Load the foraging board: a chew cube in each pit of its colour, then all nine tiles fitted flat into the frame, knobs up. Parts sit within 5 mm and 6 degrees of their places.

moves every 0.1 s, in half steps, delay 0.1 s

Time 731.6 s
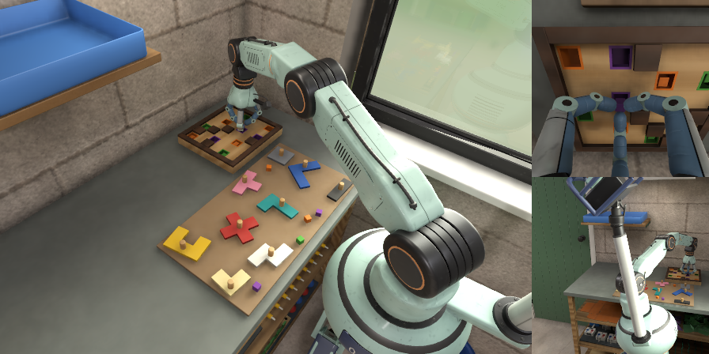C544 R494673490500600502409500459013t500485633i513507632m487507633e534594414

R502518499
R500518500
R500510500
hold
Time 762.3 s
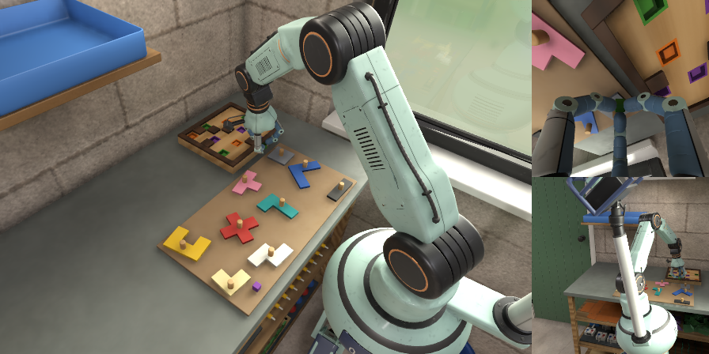C544 R510668463513598516513482598013t500485633i512507632m487507632e536559387

R461500616501444502500
R461502620503446501500
R461504614503452501500
R466504606503462501500
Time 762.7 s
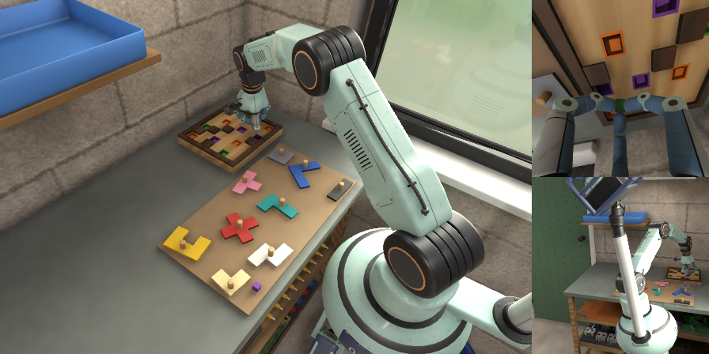C544 R502668489506598520473482595013t500485633i512507632m487507632e535573402

R471508586503476501500
R477512567501486502500
R484516541
R492520518
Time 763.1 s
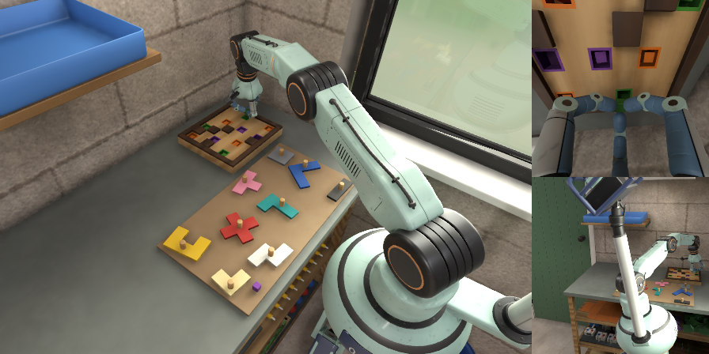C544 R497670506503598520458482589013t500485633i512507632m487507632e535596415

R496514506i498499499m502498499
R498508501503500501500i499499499
hold
hold
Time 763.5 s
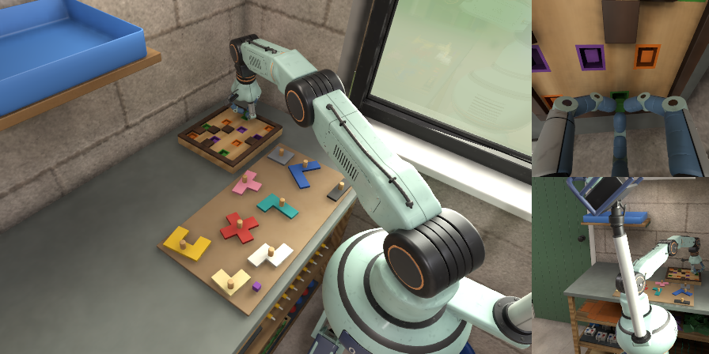C544 R496672507502598522458481589013t500485632i512507632m487507632e535602417

R500502500
hold
hold
hold
R500506500499500498500
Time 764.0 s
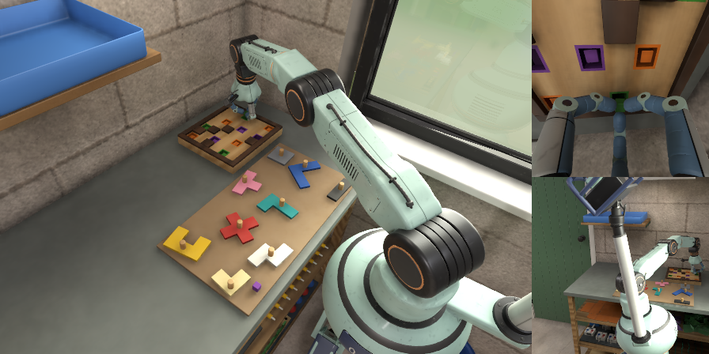C544 R496673507502598522458481589013t500485632i513507632m487506632e535601417

R497512499498500494500
R497516499
R498514501
hold
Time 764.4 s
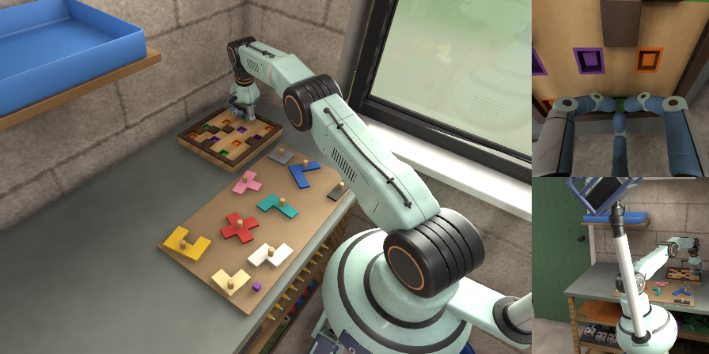C544 R496675507504598521458483589013t500485632i513507632m487506632e534605418

R500502500
hold
hold
Ri499499500m501499499
Rt500501500i500499500
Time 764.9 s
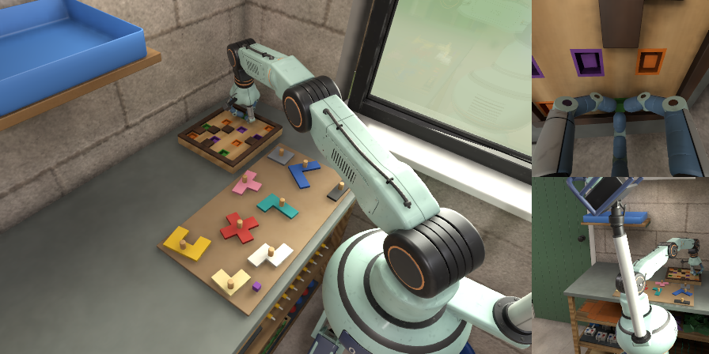C544 R496676507504598521458483589013t500485632i513507632m487506632e534606418

Rt500499500i501501500m499501500
Rt500496500i503502500m497502500
hold
hold
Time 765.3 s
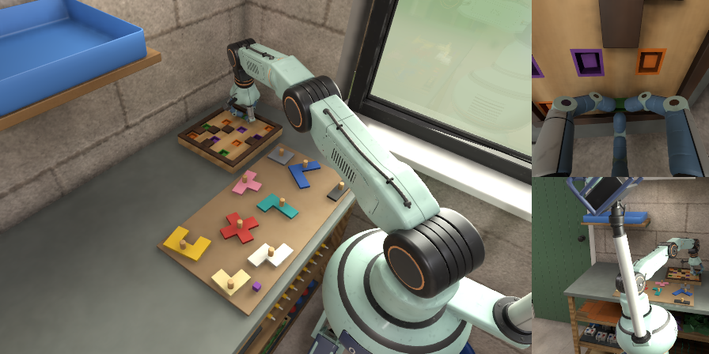C544 R496676507504598521458483589017t500483632i514508632m486507632e534606418

R502498499m499501500
R501488497
R501478491t500497500i503502500m498502500
R503478469498502501500
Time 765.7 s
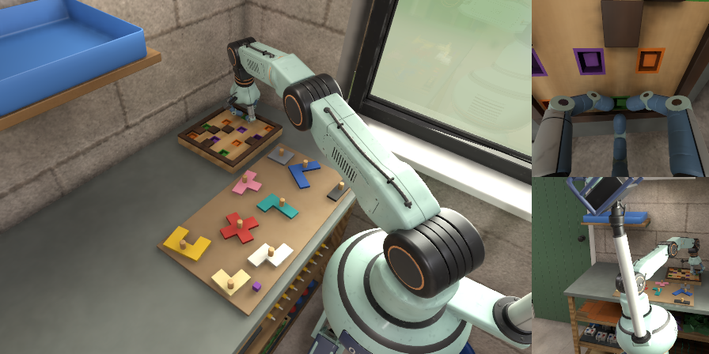C544 R496674507504598521458483589021t500482632i516509633m484508632e534604418

R505482442499508503500
R509486413497516503500i501501500
R511490391495524504500
R512492377495530504500
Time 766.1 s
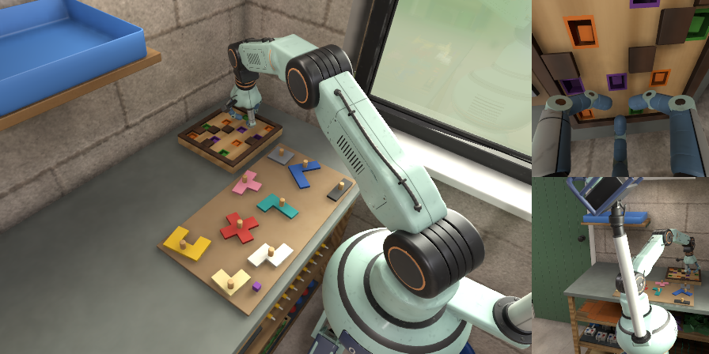C544 R497671492504598519466483592026t500479632i518511633m482510632e533585409

R514494370493536505500
R513496368491540505500
R514498370491542505500
R513500368491544505500
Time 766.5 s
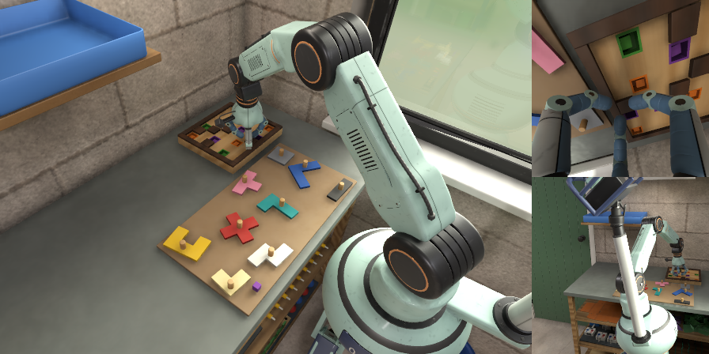C544 R499669464503599515493485599026t500479632i518511633m482510632e533564392

R514500370491544504500
R514500370491546504500
R514500370493548503500
R514502370492548501500
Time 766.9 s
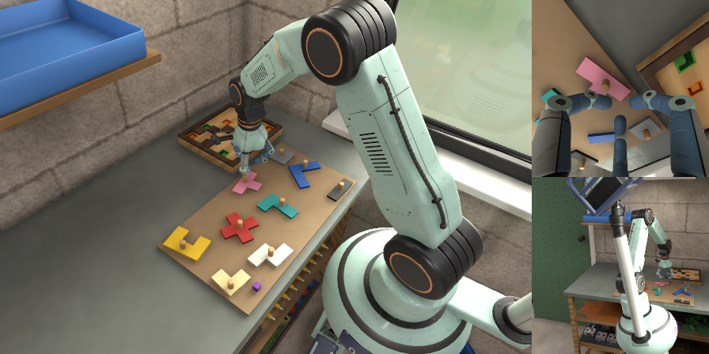C544 R502669435503600509527490596026t500479632i518511633m482510632e535552375

R513502368490548502500
R513502368490548502500
R511504369492546501500
R511504369492544501500
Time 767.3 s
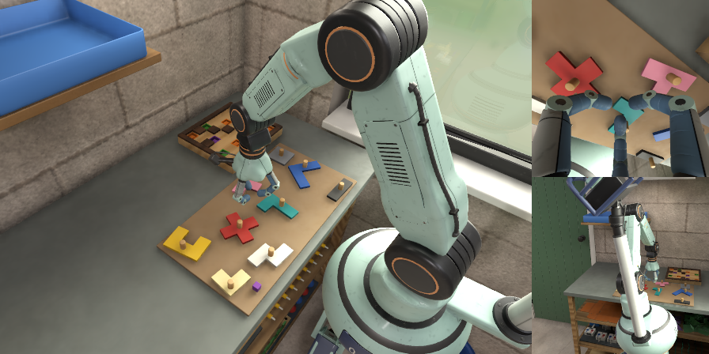C544 R505670407503600503559496581026t500479632i518511633m482510632e538545359

R513504368491542499500
R513506368491540499500
R511508373493536498500
R511508380493530498500
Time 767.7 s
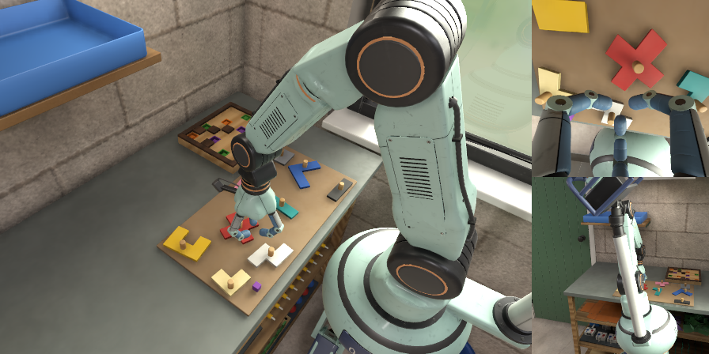C544 R507671378503600498581499559026t500479632i518511633m482510632e543540344

R510508389493524498500
R508510409495516498500
R505512429497508499500
R502516456
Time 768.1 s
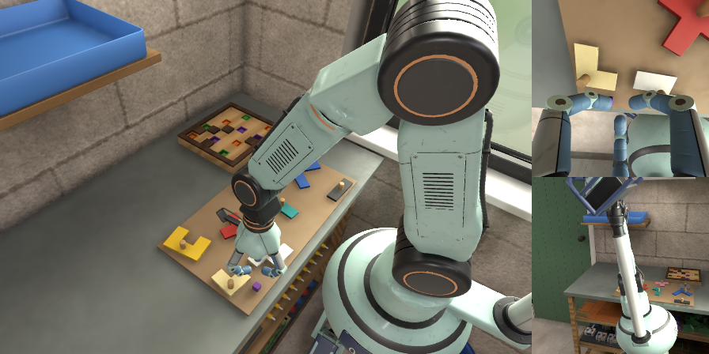C544 R509673356503600495589500546026t500479632i518511633m482510632e547538334

R502516478
R499512492
R499506496
hold
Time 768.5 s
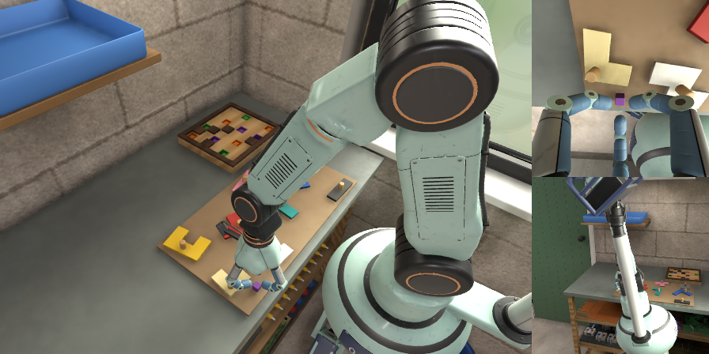C544 R509676351503600495589500545026t500479632i518511633m482510632e546539332

hold
hold
R500506500500504500500
R500512500t500501500i499500500
R500516500500504500500t500503499i496498498m503498498
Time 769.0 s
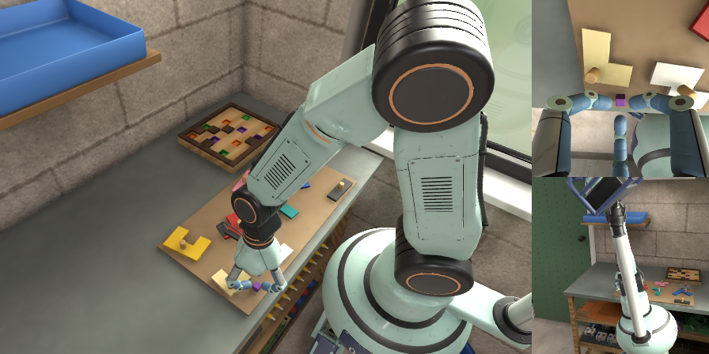C544 R509677351503600494590500544026t500479632i518511633m482510632e545539332

R500516500t500505500i496497500m504498500
R500510500i496497500
Rt500504501i497498501m503498501
Rt500503500i496498500m504498500
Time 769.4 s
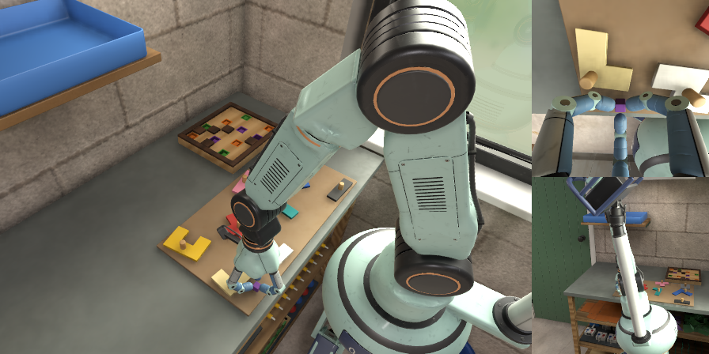C544 R509680351503600494590500543018t500483632i515508633m486508632e542540333

Rt500504500i496498500m504498500
Rt500499500i499500500m504498500
Rt500501499i498498498m502499498
Rt500502498i496497497m503498497
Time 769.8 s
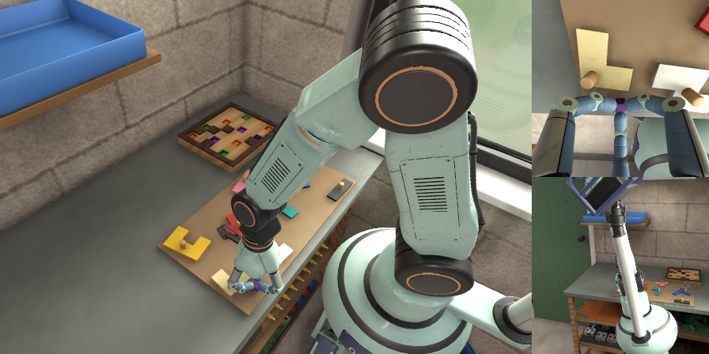C544 R509679351503600494590500543013t500485633i513508633m488507633e542540333

R500500500
R499490503t500502499i497498498m502499498
R499478509i498498498m501499499
R500474532
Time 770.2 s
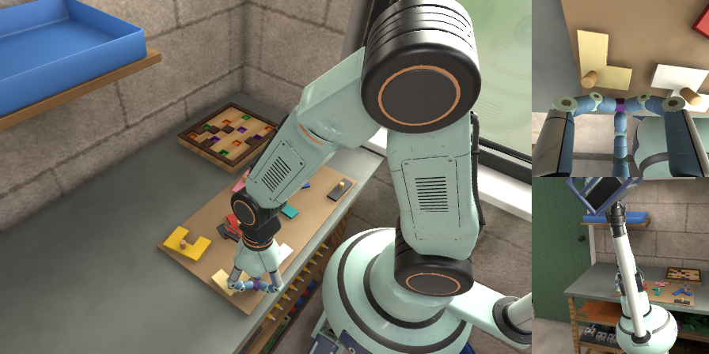C544 R509678351503600494590500543013t500485632i512508633m488507632e543540333

R498478561
R494484590
R495486614500500500500
R495488626
